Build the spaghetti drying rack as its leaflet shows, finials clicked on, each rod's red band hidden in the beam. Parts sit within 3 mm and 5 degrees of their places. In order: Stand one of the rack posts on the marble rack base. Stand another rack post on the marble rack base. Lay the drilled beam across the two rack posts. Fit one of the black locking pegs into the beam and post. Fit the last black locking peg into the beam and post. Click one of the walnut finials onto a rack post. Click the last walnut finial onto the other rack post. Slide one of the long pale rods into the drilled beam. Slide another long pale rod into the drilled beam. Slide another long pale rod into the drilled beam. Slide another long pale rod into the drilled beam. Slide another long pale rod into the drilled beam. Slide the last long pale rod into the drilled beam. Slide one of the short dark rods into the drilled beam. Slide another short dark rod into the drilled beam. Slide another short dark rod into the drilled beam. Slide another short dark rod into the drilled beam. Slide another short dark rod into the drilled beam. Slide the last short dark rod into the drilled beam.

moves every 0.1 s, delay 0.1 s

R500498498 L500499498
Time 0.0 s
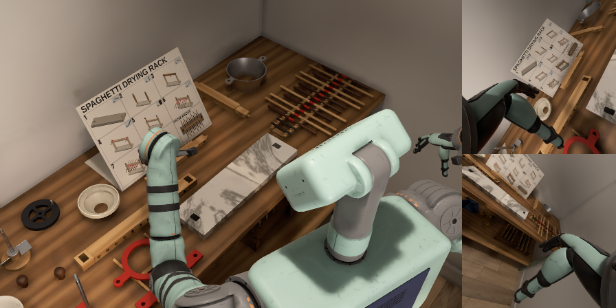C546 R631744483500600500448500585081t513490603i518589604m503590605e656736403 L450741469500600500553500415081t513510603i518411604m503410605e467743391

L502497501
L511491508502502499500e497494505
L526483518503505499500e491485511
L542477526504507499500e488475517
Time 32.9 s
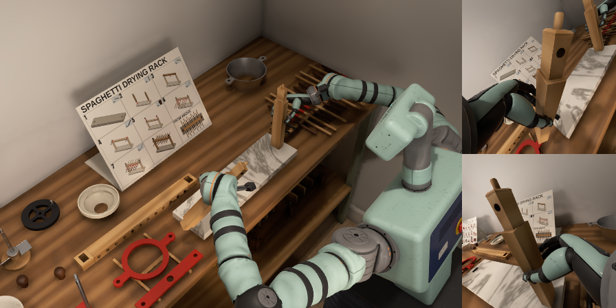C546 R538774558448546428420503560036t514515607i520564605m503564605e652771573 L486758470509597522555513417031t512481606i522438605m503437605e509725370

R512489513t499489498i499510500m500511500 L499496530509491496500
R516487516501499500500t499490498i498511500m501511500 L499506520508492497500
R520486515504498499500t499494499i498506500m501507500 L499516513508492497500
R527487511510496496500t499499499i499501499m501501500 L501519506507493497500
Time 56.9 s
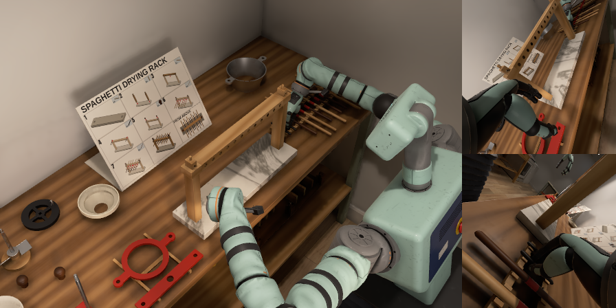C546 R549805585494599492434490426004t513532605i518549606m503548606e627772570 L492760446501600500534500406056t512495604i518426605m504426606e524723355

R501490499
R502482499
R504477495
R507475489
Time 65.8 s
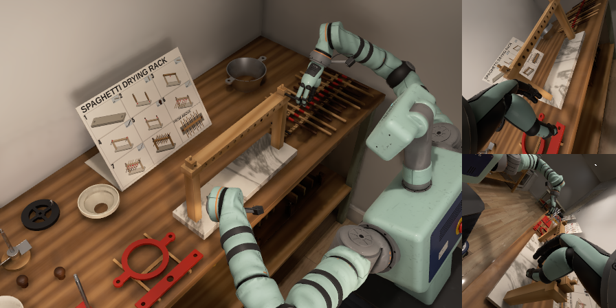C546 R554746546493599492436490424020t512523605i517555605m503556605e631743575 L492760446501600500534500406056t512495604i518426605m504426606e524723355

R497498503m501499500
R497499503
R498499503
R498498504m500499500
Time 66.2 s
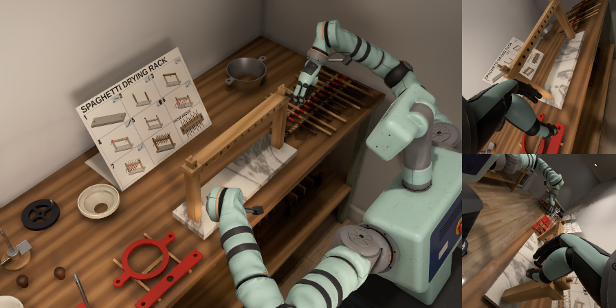C546 R552746548493599492436490424020t512523605i517555605m504556605e630743575 L491760446501600500534500406056t512495604i518426605m504426606e524723355

R498498504
R499499502
R500499501
hold
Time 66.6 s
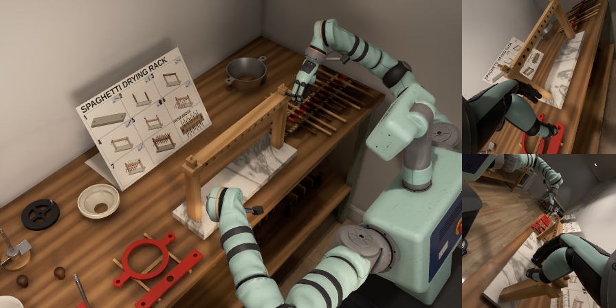C546 R551746549493599492436490424020t512523605i517555605m504556606e629743575 L491760446501600500534500406056t512495604i518426605m504426606e524723355

hold
Rm499499499
hold
R504498497
R507499495
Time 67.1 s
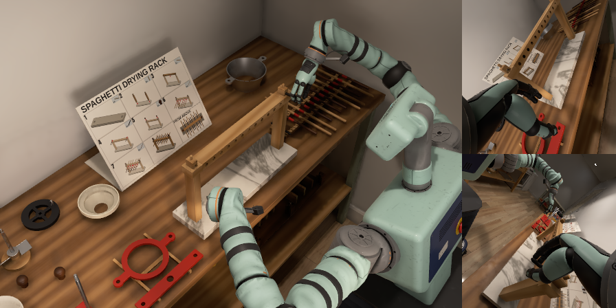C546 R551746549493599492436490424020t512523605i517555605m503556605e629743575 L491760446501600500534500406056t512495604i518426605m504426606e524723355

R506499497m500499500
hold
hold
Rm501498500
R502499499
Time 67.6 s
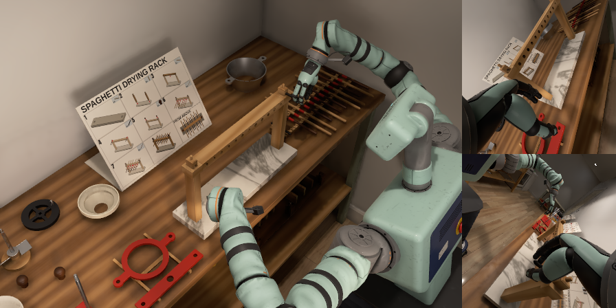C546 R552746548493599492436490424020t512523605i517555605m503556605e630743575 L491760446501600500534500406056t512495604i518426605m504426606e524723355

R504499499
R506499498e500505500
R507500498
R507500498m500499499
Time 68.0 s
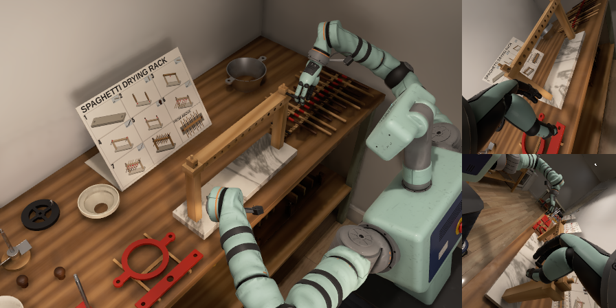C546 R554746548493599492436490424020t512523605i517555605m504555606e631744575 L491760446501600500534500406056t512495604i518426605m504426606e524722355

R507500498
R506500498
R506500499
R507500499499500500500
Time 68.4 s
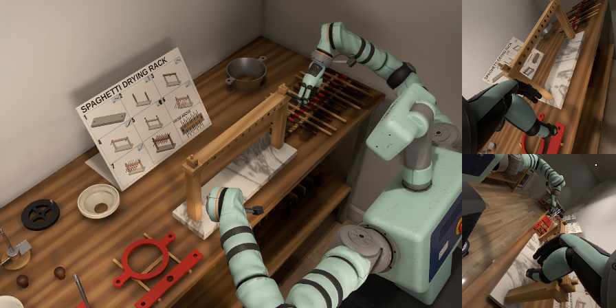C546 R556747547493599492436490424020t512523605i517555605m504555605e633745576 L491760446501600500534500406056t512495604i518426605m504426606e524722355

R505499499
Rm500501500
R499498500
R497498501
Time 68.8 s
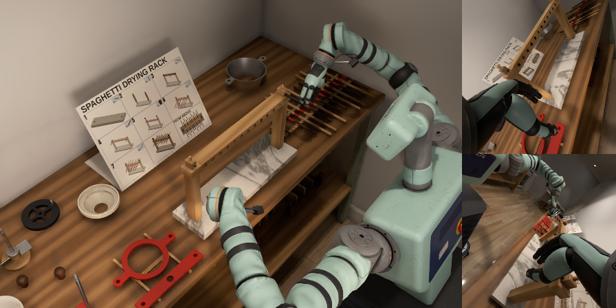C546 R557747547493599491436489424020t512523605i517555605m504555605e634745576 L492760446501600500534500406056t512495604i518426605m504426606e524722355

R497497502
R497497502
R496497502
R496498502
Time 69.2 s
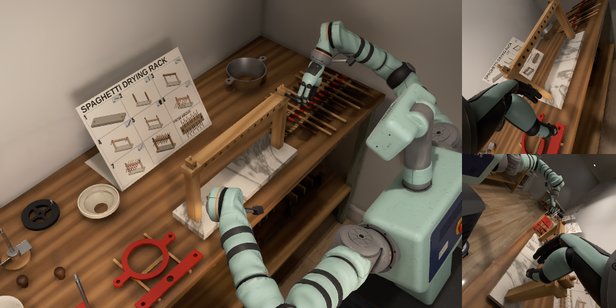C546 R555746548493599491436489424020t512523605i517555605m504556605e632744575 L492760446501600500534500406056t512495604i518426605m504426606e524722355

R497498502
R497498503
R497499503
R497499502
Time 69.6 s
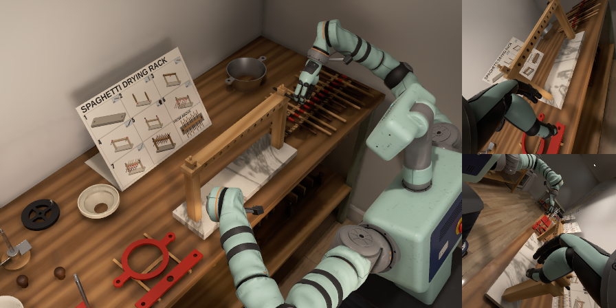C546 R553746549493599491436489424020t512523605i517555605m504556605e630744575 L491760446501600500534500406056t512495604i518426605m504426606e524722355

R497498502
R498498502
R499499502
R500499501
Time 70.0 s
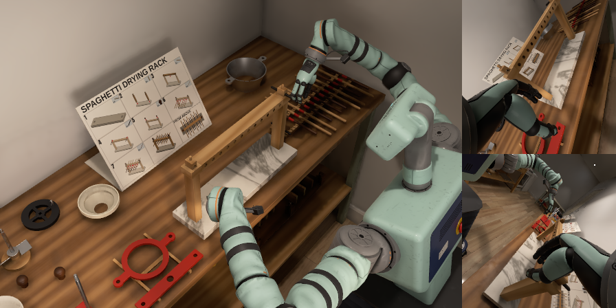C546 R551746550493599491436489424020t512523605i517555605m504556605e629744575 L491760446501600500534500406056t512495604i518426605m504426606e524722355

hold
R501498499
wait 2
R506493496t500502499i500498500m500498500
R512489492t501505499i500499500m500500501
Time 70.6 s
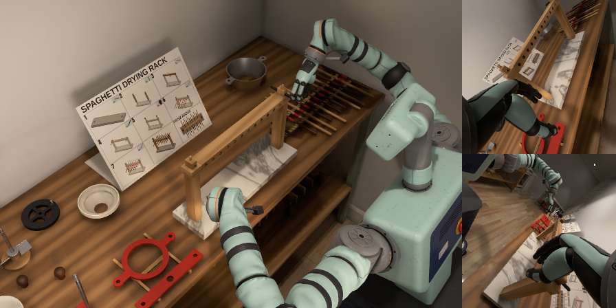C546 R551746550493599491436489424020t512523605i517555605m504555605e629743575 L491760446501600500534500406056t512495604i518426605m504426606e524722355

R516493492t501509498i500496499m500499500
R519502496t500501500i501500500m500501500
R523516502t500502499i500498499m500498499
R525529508t499496501i500501501m500499500
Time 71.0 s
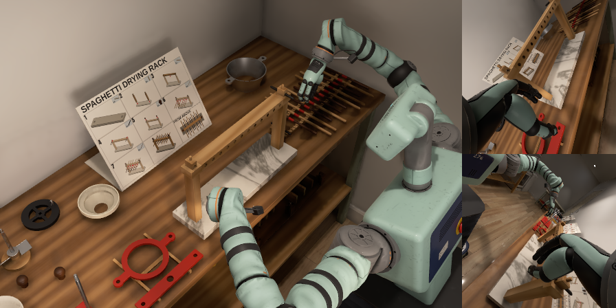C546 R558745548493599492436489424013t513528604i518553605m504555605e637745576 L491760446501600500534500406056t512495604i518426605m504426606e524722355

R521535513500500499500
R513536517
R502536522t500499500
R492539528500501500500
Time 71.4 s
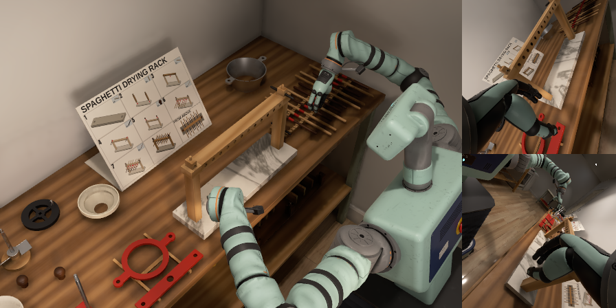C546 R565761554493599492435489424016t513525604i518554606m504554605e646754576 L492760446501600500534500406056t512495604i518426605m504426606e524722355

R483541531
R476542532
R472542532501501500500
R471541530
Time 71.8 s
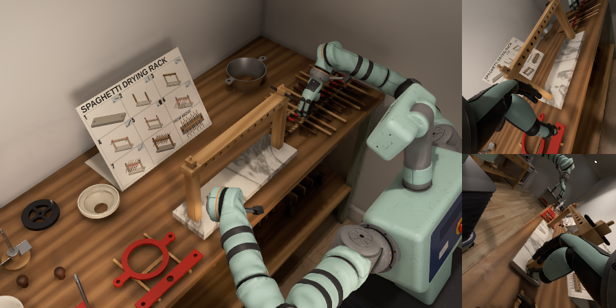C546 R557780568493599491435488425016t513525604i518554606m504554605e637764574 L492760446500600500534500406056t512495604i518426605m504426606e524722355

R474537525
R478532519
R485524512502500500500
R491515507
